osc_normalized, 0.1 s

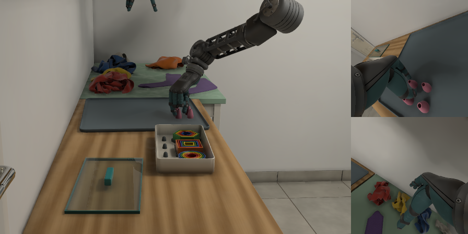R 432 -299 349, 1 1 -100, 100 0 1, 96, tips 15 -12 123, 21 106 124, 4 106 125, -13 107 122. L 323 271 30, 0 -1 -100, -74 -67 1, 21, tips 15 -19 125, 15 -67 126, 7 -44 74, -10 -40 66. Base. Camera 508 1805 447, -11 -96 -27, -99 11 2

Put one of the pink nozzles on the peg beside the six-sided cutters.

[0.000, 0.000, 0.000, 0.000, 0.000, 0.000, -1.00, 0.000, 0.000, 0.000, 0.000, 0.000, 0.000, 0.000, 0.000, 0.000, 0.000, 0.000, 0.000, 0.000, 0.000, 0.000, 0.000, 0.000, 0.000, 0.70, 0.000, -0.010, 0.000, 0.000, 0.012, 0.000, 0.000, 0.000, 0.000, 0.000, 0.000, 0.000, 0.000, 0.000, 0.000]
